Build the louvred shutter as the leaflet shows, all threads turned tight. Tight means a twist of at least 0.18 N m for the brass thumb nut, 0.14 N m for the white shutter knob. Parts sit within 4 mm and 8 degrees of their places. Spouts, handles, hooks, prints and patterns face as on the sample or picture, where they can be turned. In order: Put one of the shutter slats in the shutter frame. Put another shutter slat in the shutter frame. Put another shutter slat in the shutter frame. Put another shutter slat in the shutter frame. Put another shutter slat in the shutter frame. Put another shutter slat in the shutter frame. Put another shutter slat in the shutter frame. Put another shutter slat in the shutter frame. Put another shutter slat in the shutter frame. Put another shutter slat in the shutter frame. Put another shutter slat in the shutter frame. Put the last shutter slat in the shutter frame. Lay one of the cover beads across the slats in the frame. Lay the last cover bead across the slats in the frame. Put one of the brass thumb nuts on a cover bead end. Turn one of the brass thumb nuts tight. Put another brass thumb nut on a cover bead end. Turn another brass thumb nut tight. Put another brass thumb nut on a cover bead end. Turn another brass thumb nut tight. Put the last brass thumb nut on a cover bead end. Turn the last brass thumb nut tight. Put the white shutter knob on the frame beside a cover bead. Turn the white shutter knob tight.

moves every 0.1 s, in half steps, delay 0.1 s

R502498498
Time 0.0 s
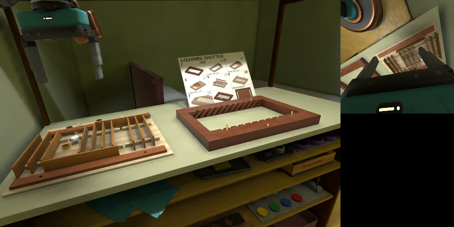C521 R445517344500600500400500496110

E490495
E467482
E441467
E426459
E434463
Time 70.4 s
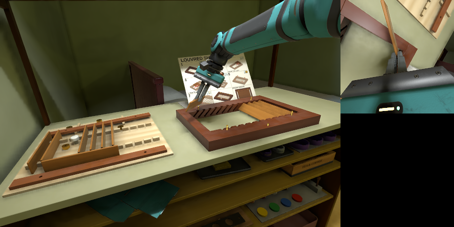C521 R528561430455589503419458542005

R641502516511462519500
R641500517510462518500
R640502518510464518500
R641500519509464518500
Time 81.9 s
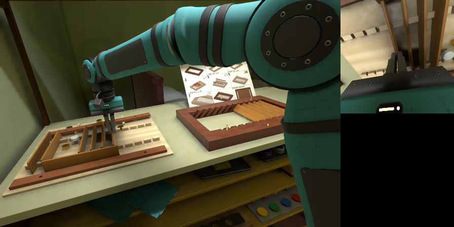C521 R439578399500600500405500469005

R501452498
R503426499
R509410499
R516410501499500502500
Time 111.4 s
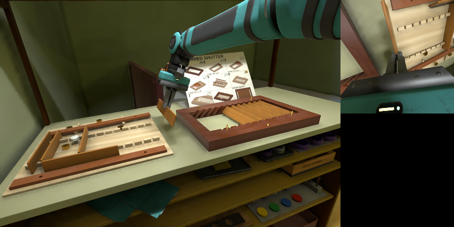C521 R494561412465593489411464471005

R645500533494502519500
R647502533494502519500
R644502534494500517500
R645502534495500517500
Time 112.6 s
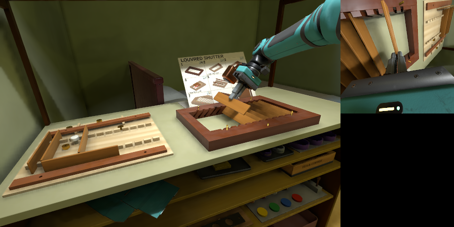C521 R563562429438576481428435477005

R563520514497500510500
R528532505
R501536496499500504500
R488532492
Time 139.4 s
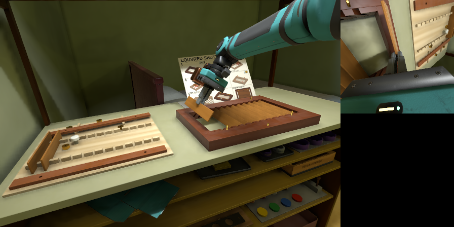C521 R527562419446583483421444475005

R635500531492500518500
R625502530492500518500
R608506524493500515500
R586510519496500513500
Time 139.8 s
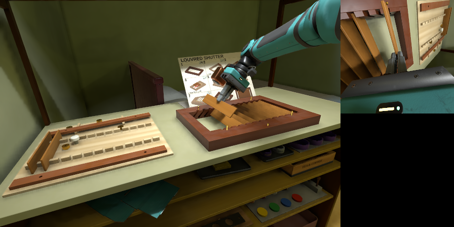C521 R549562424438576481428435477005

R557520512497500510500
R524530503
R499536497
R487534494
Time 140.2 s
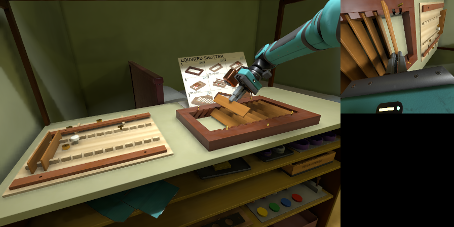C521 R560565427433571479432430479005

R487522494
R491510495
hold
hold
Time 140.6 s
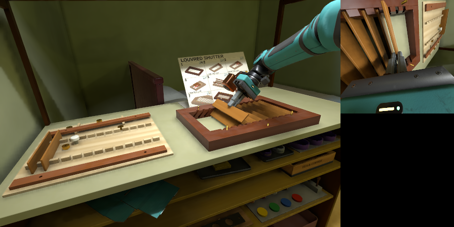C521 R558569426433571479432429479005

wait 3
R499500497
R497500497
hold
hold
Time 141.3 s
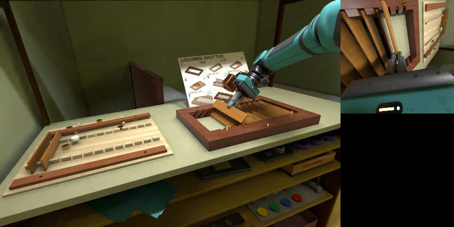C521 R558570426433571479432429479005

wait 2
R496500499
R492504498
R487508496
R485512493
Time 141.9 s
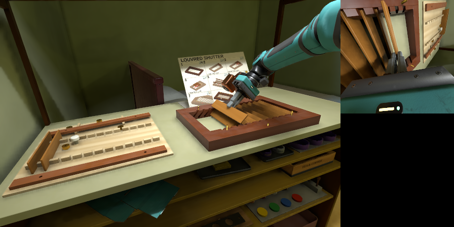C521 R557570426433571479432429479005

R482516492
R480518492
R478522491
R474524490
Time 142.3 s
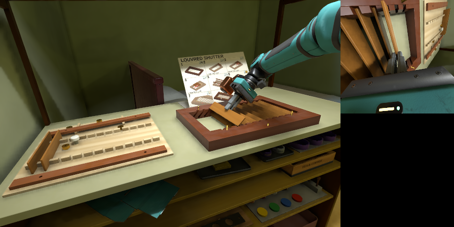C521 R555573425433571479432429479005

R472528489
R472526489
R476524490
R482518492
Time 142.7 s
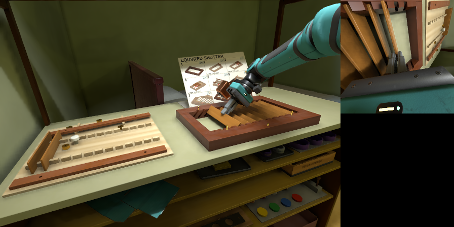C521 R550577424433571479432429479005

R487510494
hold
R497500497
hold
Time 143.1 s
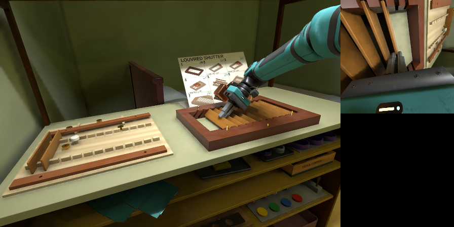C521 R548580423433571479432430479005

hold
R500498500500500500510
R501496498500500500505
R501498498
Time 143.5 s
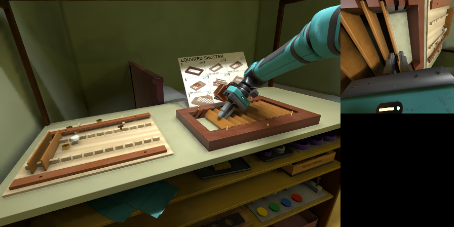C521 R548580423433571479432429479013

hold
R504494499
R512484502
R517468505
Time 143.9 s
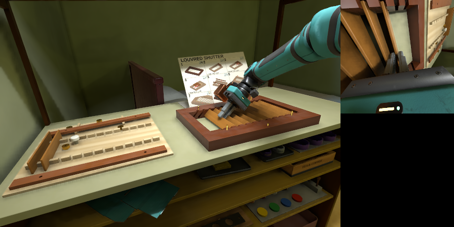C521 R548580423433571479432429479010

R519450506
R506434502
R482420492501500498500
R447424481502500494510
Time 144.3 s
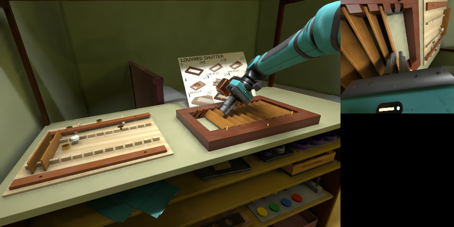C521 R551572424433571479432429479010

R412444473503498490500
R387468467504498487500
R370486466505500483500
R363494463507500483500
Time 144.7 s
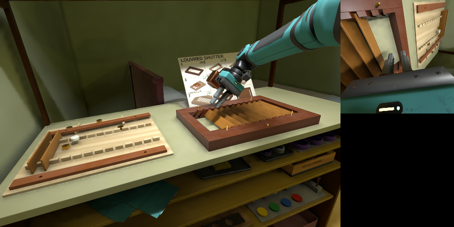C521 R537564420437575479429434477020

R361496463508500482500
R361498463507500483500
R360496464508500482500
R359496461507500483500
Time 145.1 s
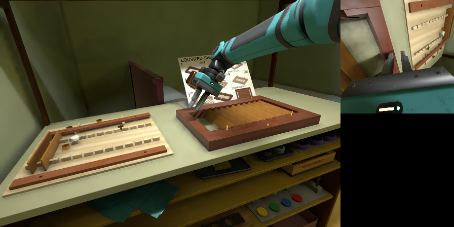C521 R515564415445582482422442475020

R361496462506500481500
R361498461506500483500
R361498461506500483500
R361496462507500483500
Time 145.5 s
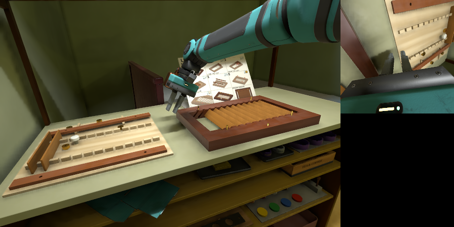C521 R493564409454588485417452473020

R361496462507500483500
R362496464506500481500
R363496464506500481500
R362496464506500483500
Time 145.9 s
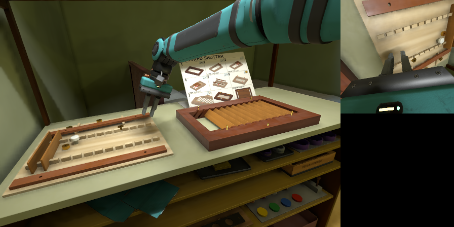C521 R471564403464592488412462472020

R361496461506500483500
R363496462506500483500
R361496461506500483500
R363496462507500483500
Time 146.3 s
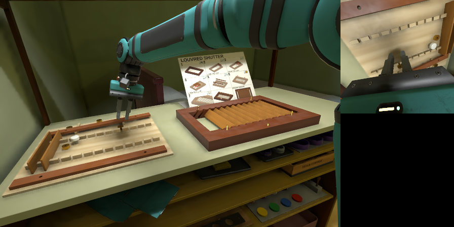C521 R448564398474596491409472470020

R363494462507500483500
R363494462506500483500
R363494462506500483500
R363496462506500481500
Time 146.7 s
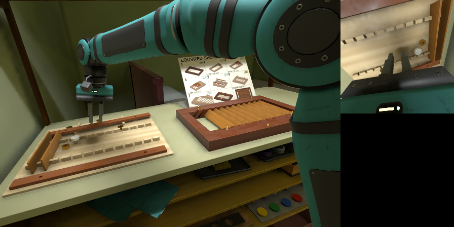C521 R426563392483598495406483470020

R363496462506500481500
R367498463506498483500
R375502466505498485500
R394510470504500487500
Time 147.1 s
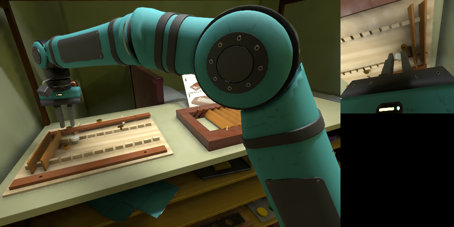C521 R404563387494600498405493469020

R419524477504500489500
R448532485
R473532491
R491524495
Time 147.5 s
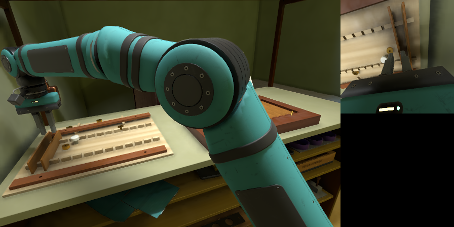C521 R391567383500600500405500469020

hold
hold
hold
hold
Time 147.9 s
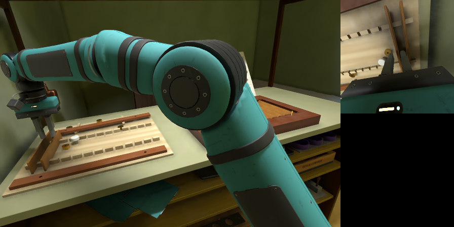C521 R390570383500600500405500468020

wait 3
R505494497
hold
hold
R503496499
hold
hold
R503506499
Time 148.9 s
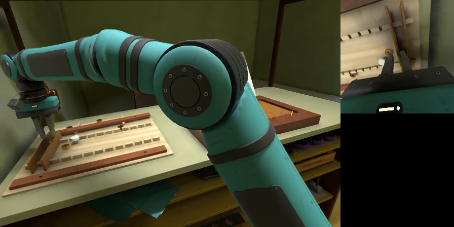C521 R391570383500600500405500468020

R503518499
R503530499
R503536499
R503532499
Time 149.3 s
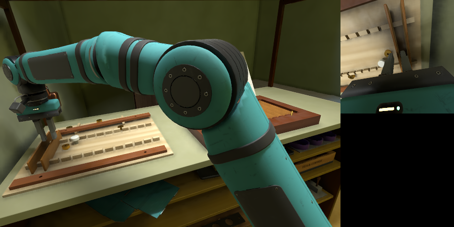C521 R391573383500600500405500468020

R503526499
R501514498
hold
hold
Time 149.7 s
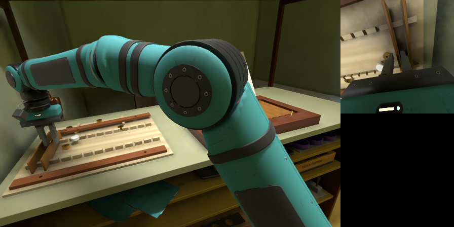C521 R391577383500600500405500468020

hold
R503498499500500500480
hold
hold
hold
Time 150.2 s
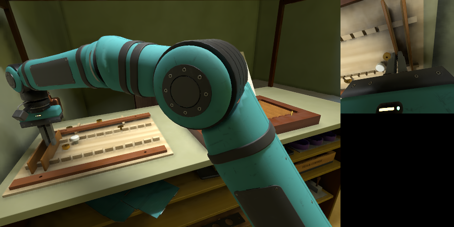C521 R391578383500600500405500468005

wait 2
R503490499
R503478499
R503452499
R503424497
R507408498
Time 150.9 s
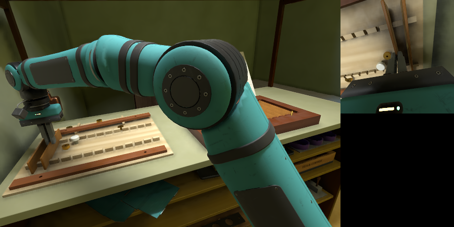C521 R391575383500600500405500468005

R516410501499500502500
R540426507499500504500
R574448518497500509500
R606470525496500513500
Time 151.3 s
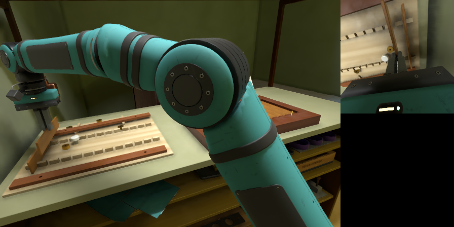C521 R393562384499600500405499468005

R629486530496502518500
R639494533496502520500
R642500535496500520500
R644502535494500519500
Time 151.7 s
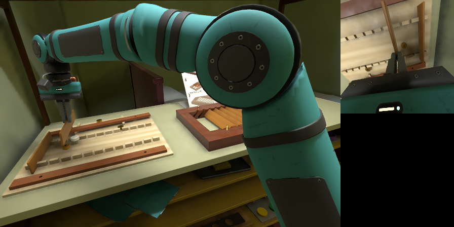C521 R410559388491600497405490469005

R644502535494500517500
R645502533494500517500
R642500534494500517500
R642500534494500517500
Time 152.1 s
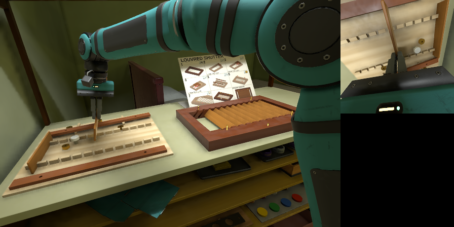C521 R433560394481598493407480469005

R644500535494502517500
R644502535496500518500
R644500535496500520500
R645500534496500520500
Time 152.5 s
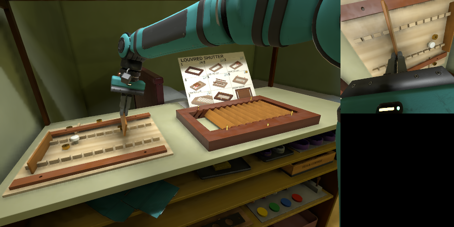C521 R456560400471595490409469471005

R644500535494500517500
R644502535494500517500
R643502534494500517500
R642500534494502517500
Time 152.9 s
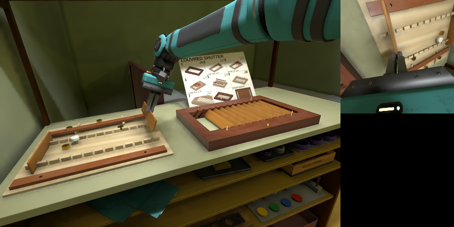C521 R478561406461591487413459472005

R644500535494500517500
R644500534494500517500
R645500534495500517500
R644500534494500519500
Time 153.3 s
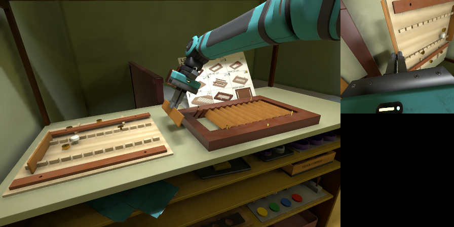C521 R501561411452586485418449473005

R644500534494500519500
R644502536494500517500
R642502535494500517500
R638500534494500517500
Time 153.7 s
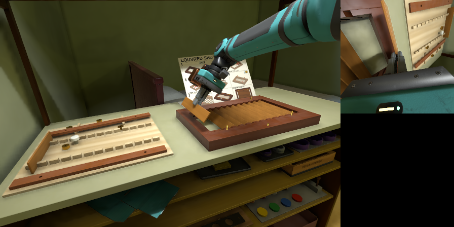C521 R524562417443580482424440475005

R631500532494500517500
R613504526493500515500
R592510521494500511500
R561520513498500508500
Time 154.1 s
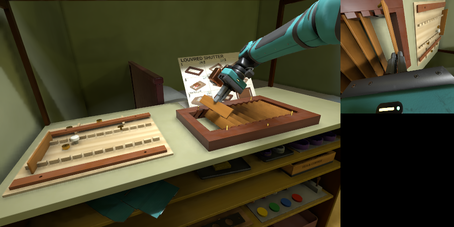C521 R545562423435574480430432477005

R528532505498500506500
R503536497
R487532494
R487522494
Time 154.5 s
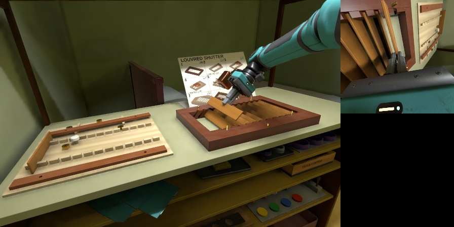C521 R552567424432571479433429479005

R491512495
hold
hold
hold
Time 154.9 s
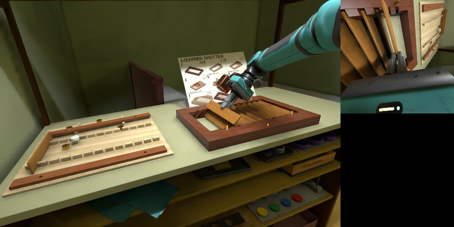C521 R551570424432570479433429479005

hold
hold
R498498499
hold
R496498499
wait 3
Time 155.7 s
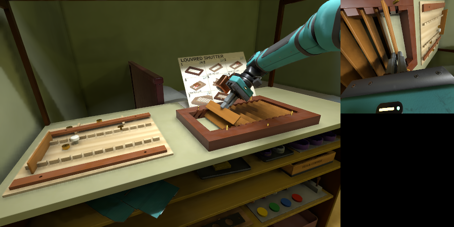C521 R550570424432570479433429479005

hold
R497502497
R493506496
R489510494
R485512493
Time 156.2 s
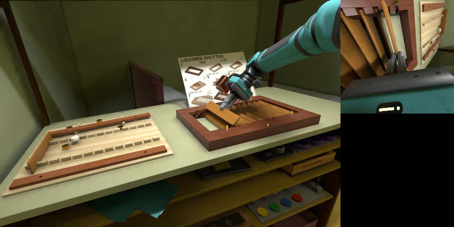C521 R549571424432570479433429479005

R483514493
R480518491
R478522491
R474524490
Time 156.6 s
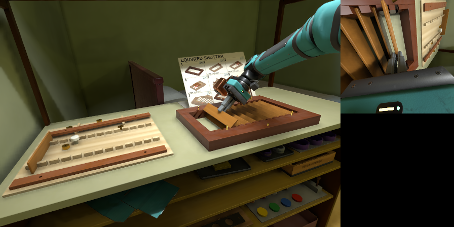C521 R547573423432570479433429479005

R472526489
R472526489
R476524490
R480518492
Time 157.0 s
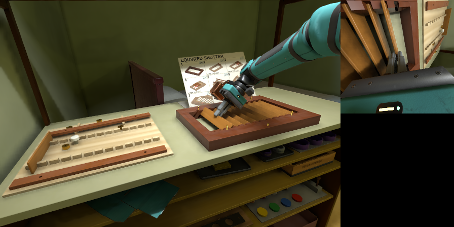C521 R542578421432570479433429479005

R487512494
hold
hold
hold
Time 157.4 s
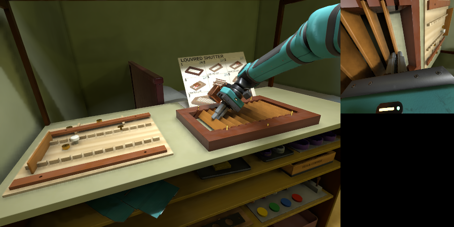C521 R540580421432570479433429479005

R501496498500498500510
R501498498500498500505
hold
R502498501500500500500
hold
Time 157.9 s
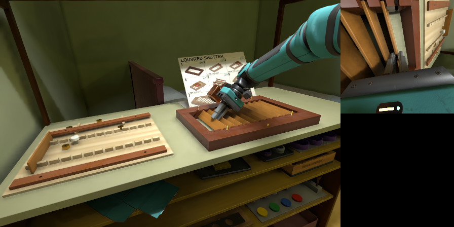C521 R540580421433570478433429478010

R508488501
R516478503
R522460505
R516442503
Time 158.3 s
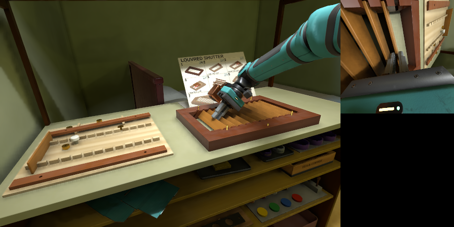C521 R541579421432570478433429479010

R493426496
R464418488501500498510
R427432479502500492500
R398454472504500489500
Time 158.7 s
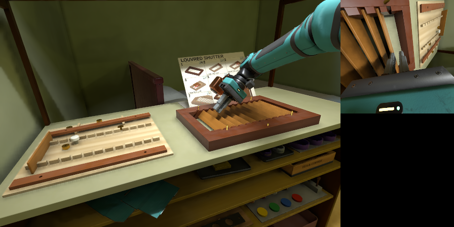C521 R542569421433571478433429478020

R379478465505500485500
R367490464505500483500
R363496463506500481500
R359498461508500482500
